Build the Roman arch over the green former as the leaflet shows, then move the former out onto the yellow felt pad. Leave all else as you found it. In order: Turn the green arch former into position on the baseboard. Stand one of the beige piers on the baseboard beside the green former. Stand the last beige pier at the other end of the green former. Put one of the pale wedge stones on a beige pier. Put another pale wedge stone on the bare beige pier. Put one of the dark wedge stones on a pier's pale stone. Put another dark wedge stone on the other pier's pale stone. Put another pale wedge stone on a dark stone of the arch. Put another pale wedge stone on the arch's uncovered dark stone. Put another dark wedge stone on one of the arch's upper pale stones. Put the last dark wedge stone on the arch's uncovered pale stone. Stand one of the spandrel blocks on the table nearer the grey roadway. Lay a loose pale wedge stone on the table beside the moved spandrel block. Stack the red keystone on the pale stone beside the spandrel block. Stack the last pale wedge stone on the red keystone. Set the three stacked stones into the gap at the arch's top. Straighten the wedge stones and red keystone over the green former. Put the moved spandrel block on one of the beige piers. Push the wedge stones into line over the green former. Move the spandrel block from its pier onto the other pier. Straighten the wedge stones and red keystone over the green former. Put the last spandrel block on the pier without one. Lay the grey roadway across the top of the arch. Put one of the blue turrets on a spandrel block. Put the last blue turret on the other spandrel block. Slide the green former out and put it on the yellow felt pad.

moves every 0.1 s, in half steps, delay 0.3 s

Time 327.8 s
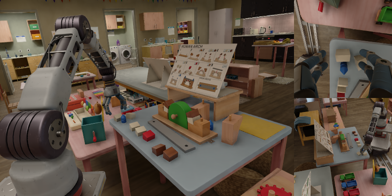C518 R446599519510599489578499563085t518450646i518550647m482550647r482450647e432487446

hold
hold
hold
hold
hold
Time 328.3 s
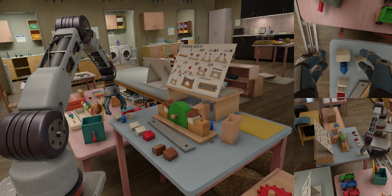C518 R446599519510599489578499563085t518450646i518550647m482550647r482450647e432487446

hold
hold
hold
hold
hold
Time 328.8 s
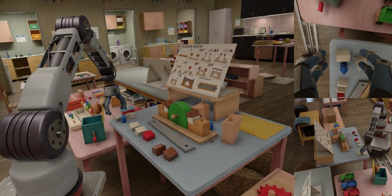C518 R446599519510599489578499563085t518450646i518550647m482550647r482450647e432487446

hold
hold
R500514500t500503500i500499500m500499500r500501500
R500528500t500507500i500496500m500496500r500504500
R500538500498500501500t500510500i500492500m500492500r500508500
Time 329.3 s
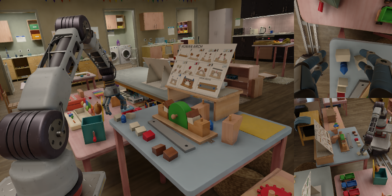C518 R446599519510599489578499563085t518450646i518550647m482550647r482450647e432487446

R500534500t500510500i500490500m500490500r500510500
R500530500i500489500m500489500r500511500
R500524500t500505500i500489500m500489500r500512500
R500516500t500507500i500488500m500488500r500512500
R500510500t500509500i500495500m500494500r500505500
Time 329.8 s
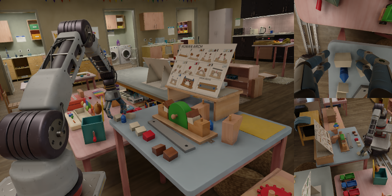C518 R446607519509599488578500563063t518462646i518540647m482540647r482460647e433492449

Rt500505500i500495500m500495500r500505500
Rt500505500i500496500m500499500r500504500
Rt500505499i500490498m500490498r500510498
R500498500t500513496i500479493m500477493r500522493
R500480500502500501500t500518493i500472489m500468488r500531488
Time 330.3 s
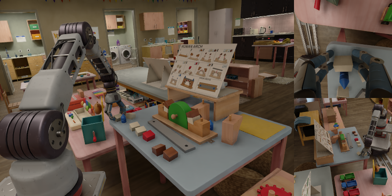C518 R446609519509599488578500563043t518471647i518529647m482531647r482470647e433493450

R502458499504500501500t500497501i500507502m500497500r500502500
R509428497507502504500t500490504
R521412494510504507500
R540404487514504508500m500495500r500504500
R558410482516504509500m500494500r500505500
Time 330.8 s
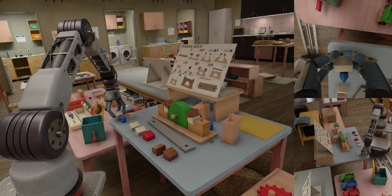C518 R447602519508599491578500563027t518477645i518519645m482530647r482470647e433488447

R577424475516504509500
R590440471516506509500m500494499r500506499
R601458470515506511500m500493499r500507499
R605468469515504511500m500493498
R608480468514504510500m500492498r500508498
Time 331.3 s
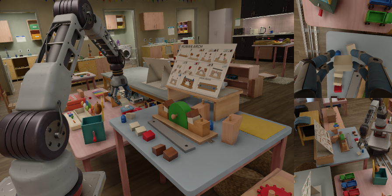C518 R463581515500600505580497559038t518473647i518527646m482530648r482470647e442473431

R607482465514504510500
R606486467514504510500m500492498r500509498
R608484468516506509500m500491498r500509498
R608486468516506509500r500510498
R606486467514504510500m500490498
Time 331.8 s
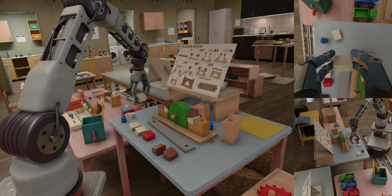C518 R490574507490598518583498556038t518473647i518527646m482529647r482470647e456470422

R604490469514504510500r500511497
R597496471514504510500m500490497
R581506474512504508500m500489497r500512497
R564518482508502507500
R539522489505502504500m500488497r500512497
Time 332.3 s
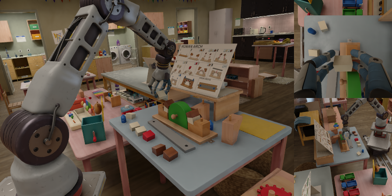C518 R517571499483594531585499552038t518473647i518527646m482530647r482471647e471473416

R518524495503502503500r500513497
R502516499m500487497
R500512500
Rm500486497r500514497
hold
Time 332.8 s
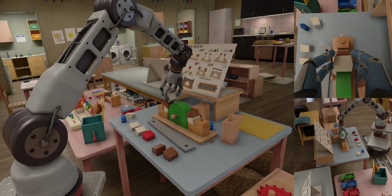C518 R526576497479591535586500551038t518473647i518527646m482530647r482471647e478478415

Rm500486496
Rm500485496r500515496
hold
Rm500484496r500516496
hold
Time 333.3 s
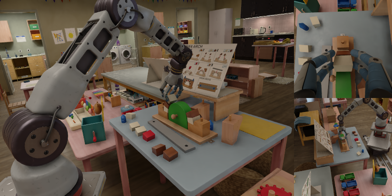C518 R526577497480591535586500551038t518473647i518527646m482529647r482471647e478478415

Rr500517496
Rm500483496
hold
Rr500518496
Rm500482495
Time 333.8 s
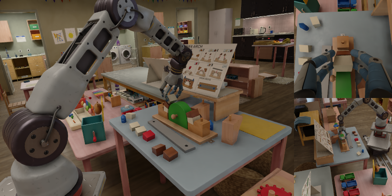C518 R526577497480591535586500551038t518473647i518527646m482529647r482471647e478478415

hold
R502502499r500519495
R502508499499500502500m500481495
R502514499
R500514500m500480495
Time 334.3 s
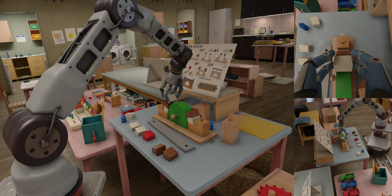C518 R526577497480591535586500551038t518473647i518527646m482529647r482471647e478478415

R500510500r500520494
R500508500
Rm500479494
Rr500521494
hold
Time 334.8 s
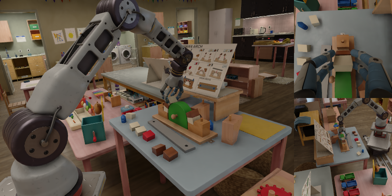C518 R526580497479591535586501551038t518473647i518527646m482529647r482471647e479479416

Rm500478494
Rr500521493
Rr500522493
Rm500477494
hold
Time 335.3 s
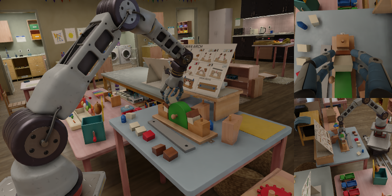C518 R526580497479591535586501551038t518473647i518527646m482529647r482471647e479479416

Rm500476493r500522493
hold
Rr500523493
hold
Rm500475492r500523492
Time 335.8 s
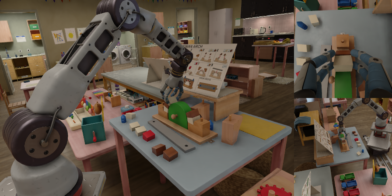C518 R526580497479591535586501551038t518473647i518527646m482529647r482471647e479479416

hold
Rr500524492
Rm500474492
Rm500474491
hold
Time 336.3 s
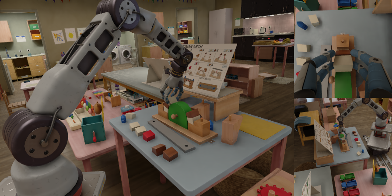C518 R526580497479591535586501551038t518473647i518527646m482529647r482471647e479479416

Rm500473491r500525492
hold
hold
hold
Rm500472490
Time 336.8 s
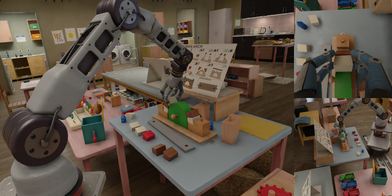C518 R526580497479591535586501551038t518473647i518527646m482529647r482471647e479479416

Rr500526491
hold
hold
Rm500471490
Rr500527491
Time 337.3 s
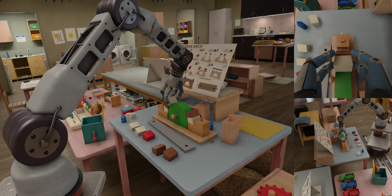C518 R526580497479591535586501551038t518473647i518527646m482529647r482471647e479479416

hold
Rm500471489
hold
Rm500470489
Rr500528490
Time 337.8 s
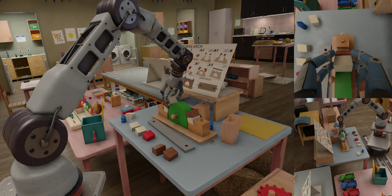C518 R526580497479591535586501551038t518473647i518527646m482529647r482471647e479479416

hold
hold
Rm500469488r500529490
hold
hold
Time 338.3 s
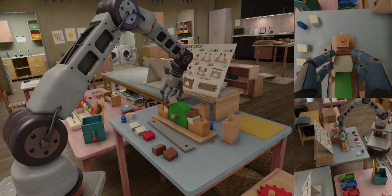C518 R526580497479591535586501551038t518473647i518527646m482529647r482471647e479479416

hold
hold
Rm500468488r500530489
hold
hold
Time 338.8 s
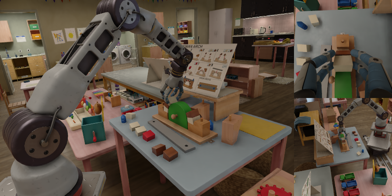C518 R526580497479591535586501551038t518473647i518527646m482529647r482471647e479479416

hold
Rm500468487r500531489
Rm500467487
hold
hold
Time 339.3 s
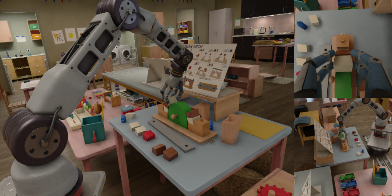C518 R526580497479591535586501551038t518473647i518527646m482529647r482471647e479479416

Rt500499500
Rt500496500i500504500m500471488r500528490
Rt500492500i500508500m500474490r500524491
Rt500490500i500510500m500479491r500519492
Rt500489500i500511500m500484493r500515494
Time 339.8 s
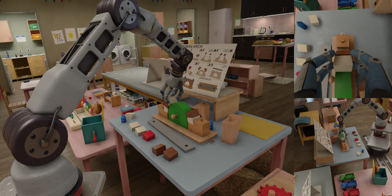C518 R526580497479591535586501551040t518472647i518528646m482529647r482471647e479479416

Ri500508500m500487495r500513495
Rm500490496r500511496
Rm500492498r500509498
Rm500495499r500507499
Rm500497499r500505499
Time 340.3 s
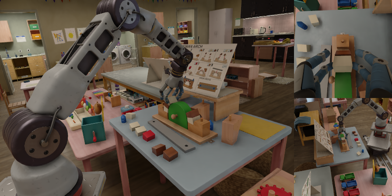C518 R526580497479591535586501551066t518459647i518541646m482528644r482470645e479479416

R500496500m500499500r500503500
R500478500m500501501r500501500
R498458499m500503501r500499501
R493446502499504502500m500504501r500497501
R483450507496512501500m500506501r500495501
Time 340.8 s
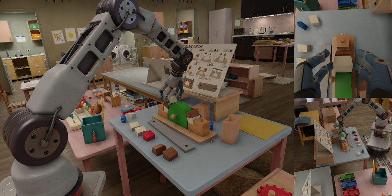C518 R526578497479591535586501551067t518459647i518541646m482531645r482469645e479479416

R464474516491522502500m500508501r500492501
R442500524489530501500m500507500r500492500
R433522528487534500500m500505500r500494500
R431526527489536501500
R434532526489536501500
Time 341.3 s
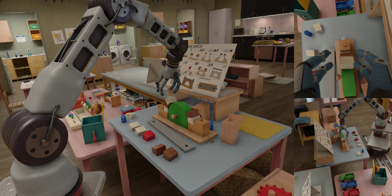C518 R519570499482593533592504538067t518459647i518541646m482539646r482462647e472474415

R436532526489538501500
R435532528490538499500
R433532528492538500500
R434532526492536500500
R436532526492538498500
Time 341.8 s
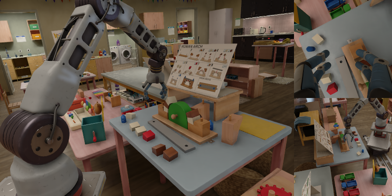C518 R502578506492596528600506506067t518458647i518541646m482541646r482459646e462471420

R436534526494538498500
R433532528494538498500
R436532526494538498500
R434532526495538496500
R436534526497538497500
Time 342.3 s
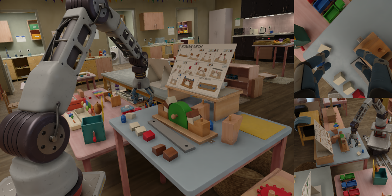C518 R484587514503597523595504469067t518458647i518541646m482541646r482459646e452472427

R438532525499536498500
R450528520499530498500
R464524514499522498500
R481522509499514498500
R493522504
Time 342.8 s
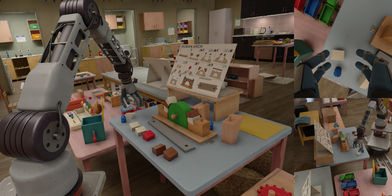C518 R469595519511598518582501442067t518458647i518541646m482541646r482459646e443476435

R500516500
R502508501
R500502500
hold
hold
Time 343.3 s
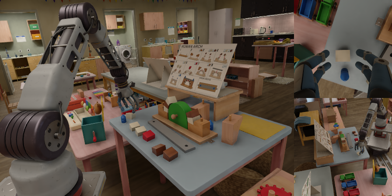C518 R467599520513598517579500439067t518458647i518541646m482541646r482459646e442479437

hold
hold
hold
hold
hold
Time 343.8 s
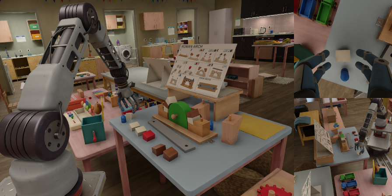C518 R467599520513598517579500439067t518458647i518541646m482541646r482459646e442479437

hold
hold
hold
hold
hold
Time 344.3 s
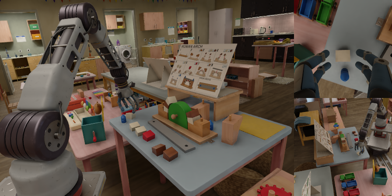C518 R467599520513598517579500439067t518458647i518541646m482541646r482459646e442479437

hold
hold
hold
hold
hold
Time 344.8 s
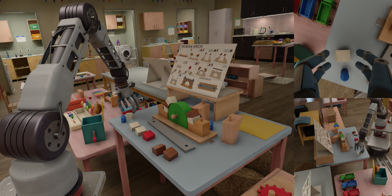C518 R467599520513598517579500439067t518458647i518541646m482541646r482459646e442479437

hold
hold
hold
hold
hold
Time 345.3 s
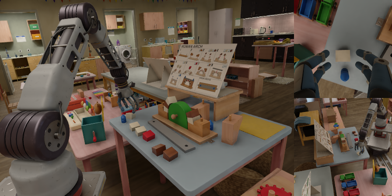C518 R467599520513598517579500439067t518458647i518541646m482541646r482459646e442479437

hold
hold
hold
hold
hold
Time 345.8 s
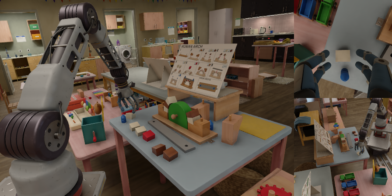C518 R467599520513598517579500439067t518458647i518541646m482541646r482459646e442479437

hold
R500502500m500499500r500501500
R500512500t500504500i500496500m500496500r500504500
R500526500t500505500i500495500m500495500r500505500
R500534500t500505500i500495500m500495500r500505500
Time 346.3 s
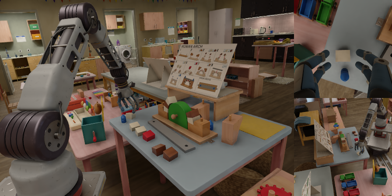C518 R467599520513598517579500439067t518458647i518541646m482541646r482459646e442479438

R500536500t500505500i500495500m500495500r500505500
R500530500t500505500i500495500m500495500r500505500
R499524498t500505500i500495500m500495500r500505500
R500516500t500505500i500495500m500495500r500505500
R500510500t500505500i500495500m500495500r500505500
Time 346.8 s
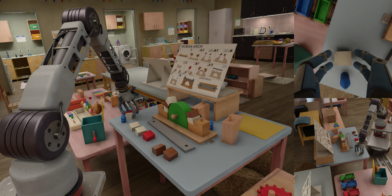C518 R467607520513598517579500439053t518466647i518534646m482534646r482466646e443483441

Rt500505500i500495500m500495500r500505500
Rt500503499i500496499m500497499r500503499
Rt500508498i500489498m500489498r500511498
Rt500513496i500481495m500481495r500519495
R500502500t500515496i500479494m500479494r500521494
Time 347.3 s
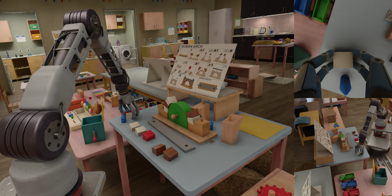C518 R467609520513598517579500439044t518470647i518531647m482530646r482470646e443484442

R500498500m500480494r500520494
R500482500t500514496
R500462500498496499500
R502432499494486498500
R507412496489478497500
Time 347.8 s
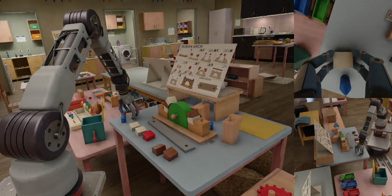C518 R467608520513598517579500439042t518471646i518529646m482529646r482471646e443483441

R518398489485474495500
R529400480483472495500
R545408470482470497500
R558422459482470497500
R572442449482470497500
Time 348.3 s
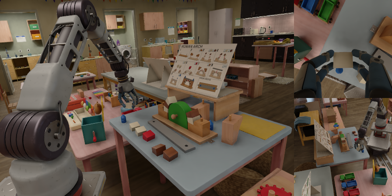C518 R471586517514599510589492455042t518471646i518529646m482529646r482471646e442475433

R582456443482470497500
R587472441482470499500
R588484439481470501500
R588490437481470501500
R590492437483470501500
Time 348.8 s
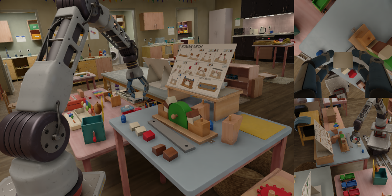C518 R489572504515599499597485482042t518471646i518529646m482529646r482471646e448470425

R590492437483470501500
R591492436483470501500
R589492435481472501500
R589494435480472502500
R590498437482470505500
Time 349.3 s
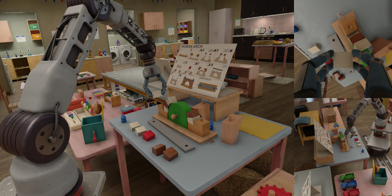C518 R513569488516598488598486512042t518471646i518529646m482529646r482471646e458470421

R588502437482470505500
R583510441482472503500
R574522447484476504500
R558532459486480504500
R540540472488482505500
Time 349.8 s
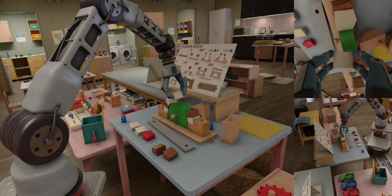C518 R535569471517596476592493538042t518471646i518529646m482529646r482471646e469474418

R521538486493488502500
R508530494496494501500
R502516501
R499510502500498500500
hold
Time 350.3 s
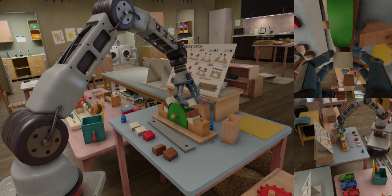C518 R545578465518594471586499550042t518471646i518529646m482529646r482471646e476480420

hold
hold
hold
hold
hold
